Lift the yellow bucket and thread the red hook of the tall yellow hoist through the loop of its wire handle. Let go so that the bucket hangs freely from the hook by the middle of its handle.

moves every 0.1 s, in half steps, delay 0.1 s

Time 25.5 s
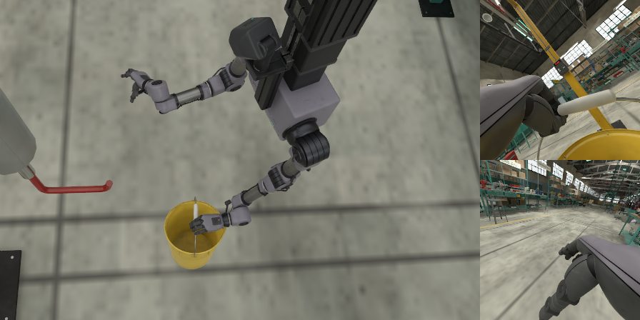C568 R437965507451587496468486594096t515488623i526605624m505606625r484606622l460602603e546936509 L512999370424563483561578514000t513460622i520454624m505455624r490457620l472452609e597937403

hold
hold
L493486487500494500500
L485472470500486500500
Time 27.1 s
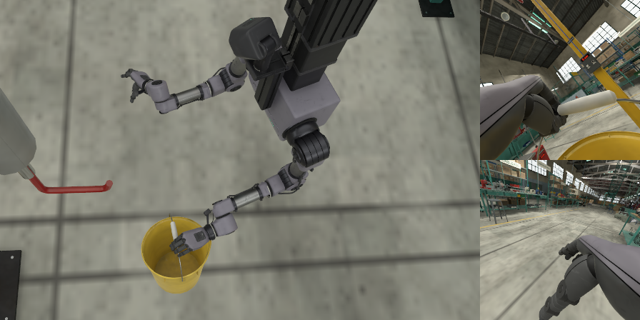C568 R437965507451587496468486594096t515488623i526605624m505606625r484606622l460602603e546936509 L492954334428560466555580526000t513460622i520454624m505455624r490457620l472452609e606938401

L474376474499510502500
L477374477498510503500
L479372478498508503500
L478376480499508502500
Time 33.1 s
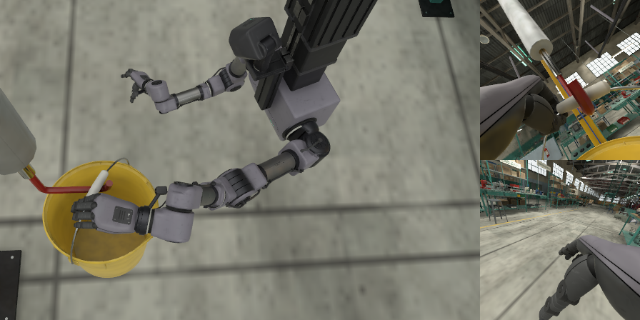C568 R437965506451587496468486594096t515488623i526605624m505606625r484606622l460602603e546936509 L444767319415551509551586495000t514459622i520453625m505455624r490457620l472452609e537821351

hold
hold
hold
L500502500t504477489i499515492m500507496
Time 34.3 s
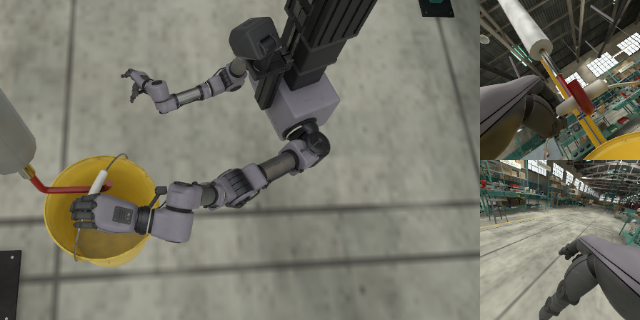C568 R437965506451587496468486594096t515488623i526605624m505606625r484606622l460602603e546936509 L444767319415551509551586495004t513467622i521447626m505447625r489450620l471446609e537821351

Lt502515502i501491499m500486500r499485501l498489500
Lt502514502i501487500m500486500r499484501l497486501
Lt501511500i501487500m500488500r499490501
Lt500509500i501486500m500488500r499486501l497487500
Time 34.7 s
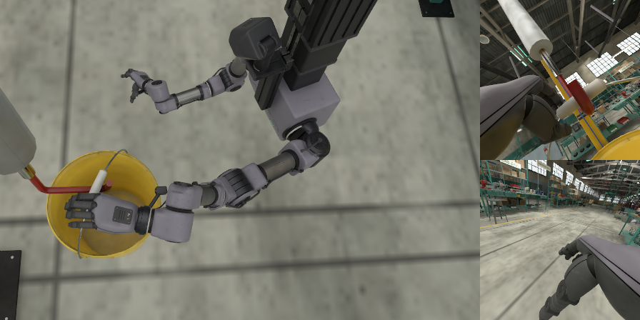C568 R437965506451587496468486594096t515488623i526605624m505606625r484606622l460602603e546936509 L444767319415551509551586495035t515481625i522432626m505431625r487433621l468432610e537821351

Lt500510500i501488500m500489500r499488501l498488500
Lt500511500i501489500m500489500r499488500l497488500
Lt500511500i501490500m500489500r499488500l498489500
Lt500507500m500493500
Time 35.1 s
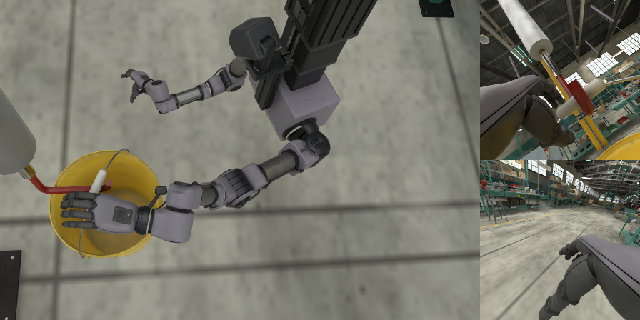C568 R437965506451587496468486594096t515488623i526605624m505606625r484606622l460602603e546936509 L444767319415551509551586495062t515494624i524417626m505417625r486418622l464416610e537821351

Lt500502500
L501498498t500499500
L512494497t500497500i500499500
L528488497499500502500
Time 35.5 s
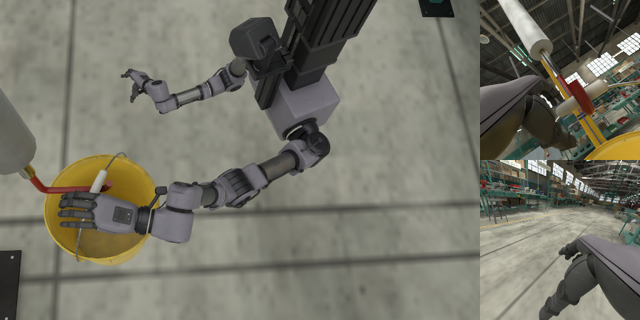C568 R437965506451587496468486594096t515488623i526605624m505606625r484606622l460602603e546936509 L445766319415551509551586495067t515496624i524414626m505413625r486413622l464413610e537821351

L546482491t500497500
L561480485t500498500
L581482475
L589490469
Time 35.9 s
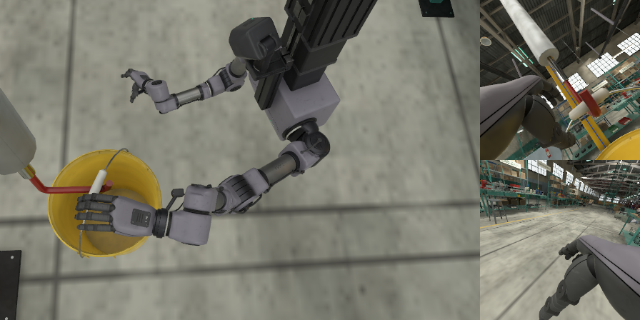C568 R437965506451587496468486594096t515488623i526605624m505606625r484606622l460602603e546936509 L458762316414551508550586495065t515493624i524413626m505413625r486413622l464413610e539825345

L595496461
L595500458
L586504459
L576508463
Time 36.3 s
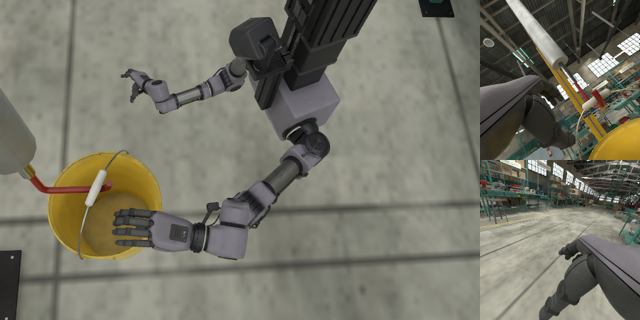C568 R437965506451587496468486594096t515488623i526605624m505606625r484606622l460602603e546936509 L478762307414551508550586495065t515493624i524413626m505413625r486413622l464413610e548830335

L558508472
L538506482
L520504491
L508502496
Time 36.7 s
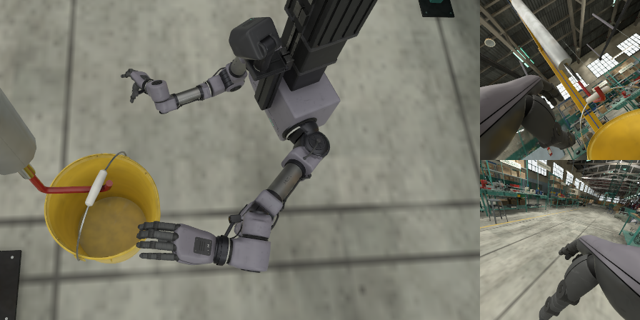C568 R437965506451587496468486594096t515488623i526605624m505606625r484606622l460602603e546936509 L487764303414551509551586495065t515493624i524413626m505413625r486413622l464413610e553832329

hold
hold
hold
hold
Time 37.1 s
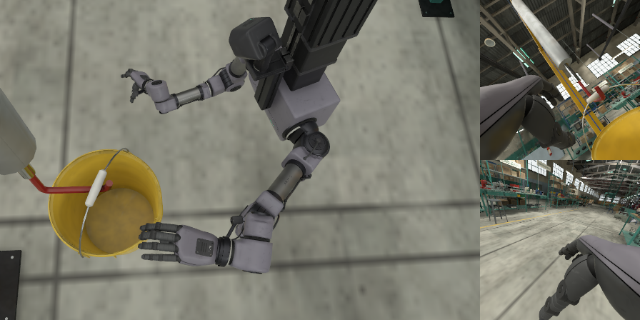C568 R437965506451587496468486594096t515488623i526605624m505606625r484606622l460602603e546936509 L488764303414551509551586494065t515493624i524413626m505413625r486413622l464413610e553832329

hold
hold
hold
hold
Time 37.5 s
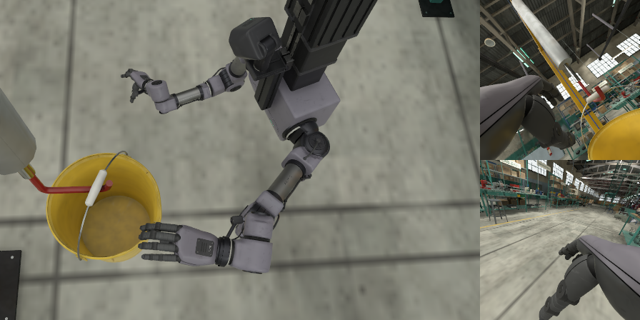C568 R437965506451587496468486594096t515488623i526605624m505606625r484606622l460602603e546936509 L487764303414551509551586494065t515493624i524413626m505413625r486413622l464413610e553832329

hold
hold
hold
hold
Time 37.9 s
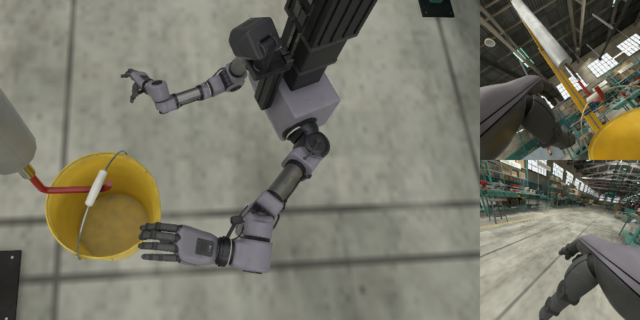C568 R437965506451587496468486594096t515488623i526605624m505606625r484606622l460602603e546936509 L487764303414551509551586494065t515493624i524413626m505413625r486413622l464413610e553832329

hold
hold
hold
hold
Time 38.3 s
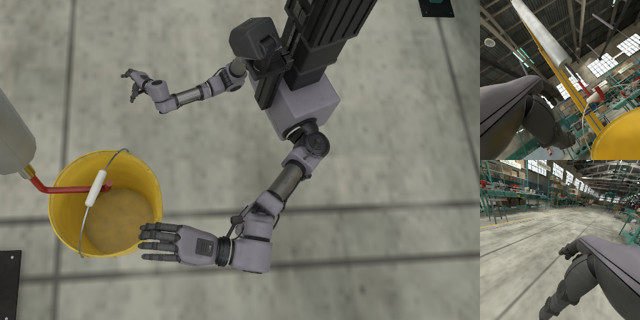C568 R437965506451587496468486594096t515488623i526605624m505606625r484606622l460602603e546936509 L487764303414551509551586494065t515493624i524413626m505413625r486413622l464413610e553832329

hold
hold
hold
hold
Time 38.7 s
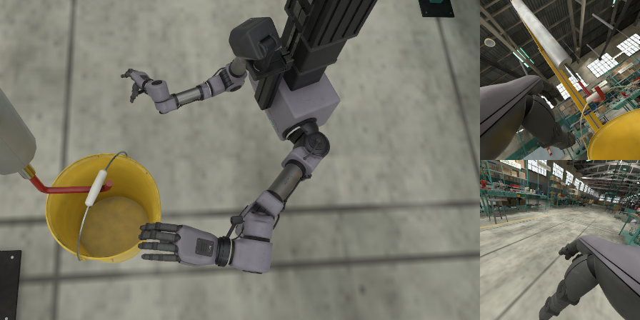C568 R437965506451587496468486594096t515488623i526605624m505606625r484606622l460602603e546936509 L487764303414551509551586494065t515493624i524413626m505413625r486413622l464413610e553832329

hold
hold
hold
hold
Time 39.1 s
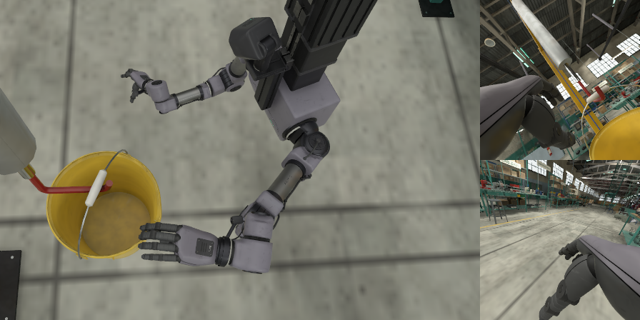C568 R437965506451587496468486594096t515488623i526605624m505606625r484606622l460602603e546936509 L487764303414551509551586494065t515493624i524413626m505413625r486413622l464413610e553832329

hold
hold
hold
hold
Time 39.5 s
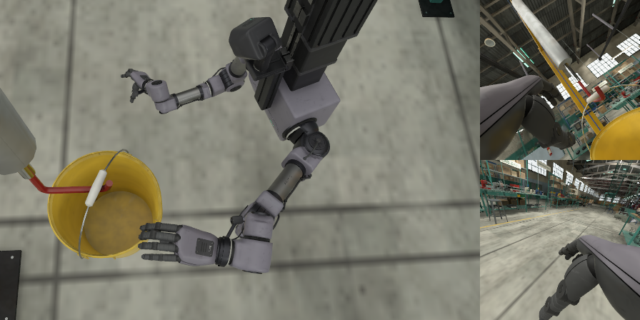C568 R437965506451587496468486594096t515488623i526605624m505606625r484606622l460602603e546936509 L487764303414551509551586494065t515493624i524413626m505413625r486413622l464413610e553832329

hold
hold
hold
hold
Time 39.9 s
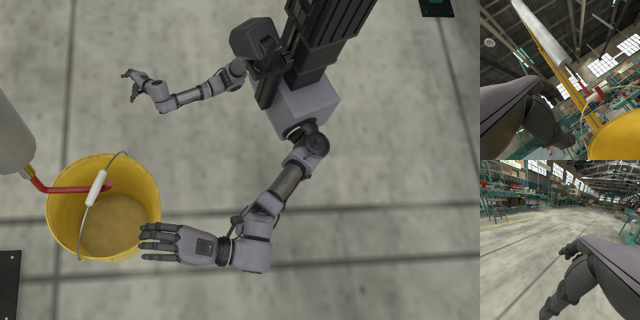C568 R437965506451587496468486594096t515488623i526605624m505606625r484606622l460602603e546936509 L487764303414551509551586494065t515493624i524413626m505413625r486413622l464413610e553832329

hold
hold
hold
hold
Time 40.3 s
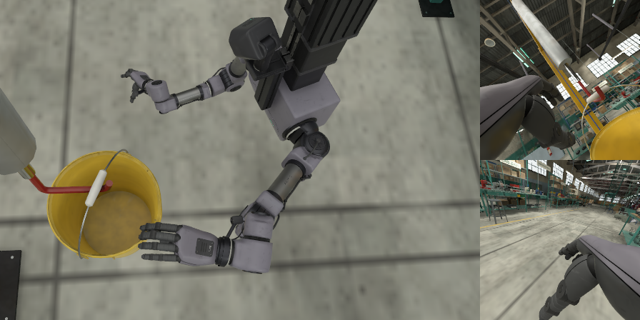C568 R437965506451587496468486594096t515488623i526605624m505606625r484606622l460602603e546936509 L487764303414551509551586494065t515493624i524413626m505413625r486413622l464413610e553832329

hold
hold
hold
hold
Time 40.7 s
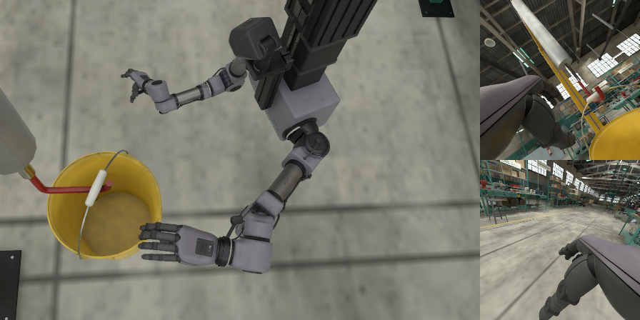C568 R437965506451587496468486594096t515488623i526605624m505606625r484606622l460602603e546936509 L487764303414551509551586494065t515493624i524413626m505413625r486413622l464413610e553832329

hold
hold
hold
hold
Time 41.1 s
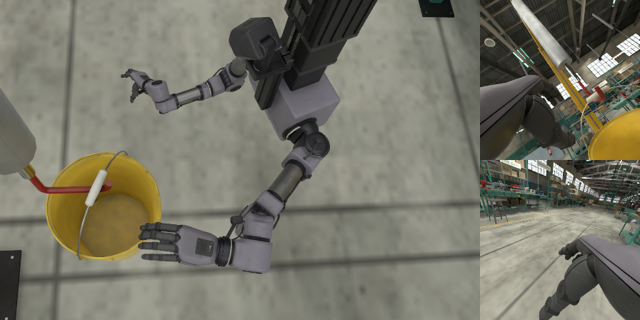C568 R437965506451587496468486594096t515488623i526605624m505606625r484606622l460602603e546936509 L487764303414551509551586494065t515493624i524413626m505413625r486413622l464413610e553832329

hold
hold
hold
hold
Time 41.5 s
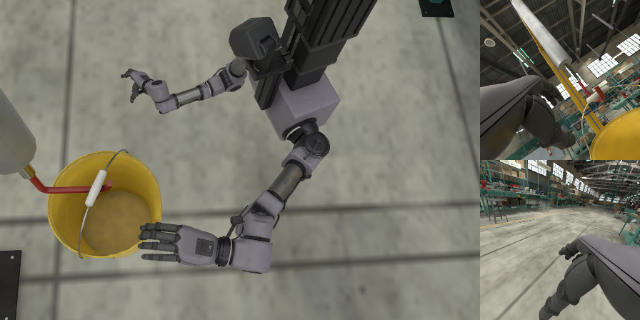C568 R437965506451587496468486594096t515488623i526605624m505606625r484606622l460602603e546936509 L487764303414551509551586494065t515493624i524413626m505413625r486413622l464413610e553832329

hold
hold
hold
hold
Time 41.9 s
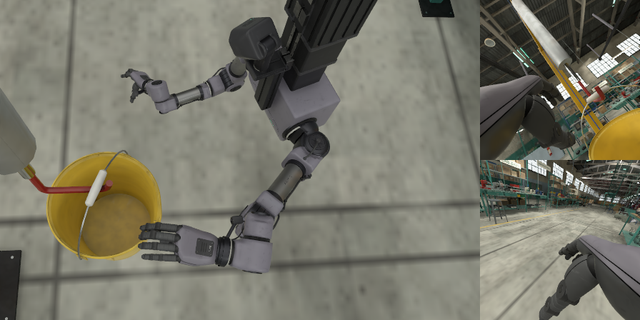C568 R437965506451587496468486594096t515488623i526605624m505606625r484606622l460602603e546936509 L487764303414551509551586494065t515493624i524413626m505413625r486413622l464413610e553832329

hold
hold
hold
hold
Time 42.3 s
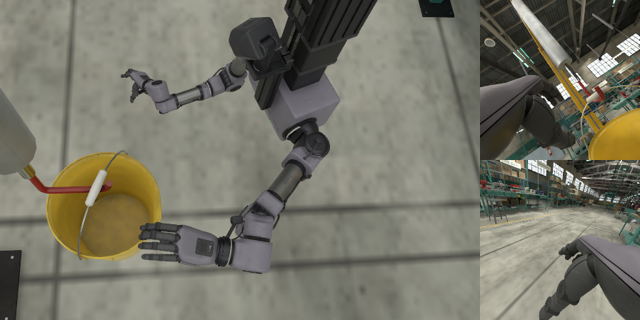C568 R437965506451587496468486594096t515488623i526605624m505606625r484606622l460602603e546936509 L487764303414551509551586494065t515493624i524413626m505413625r486413622l464413610e553832329

done
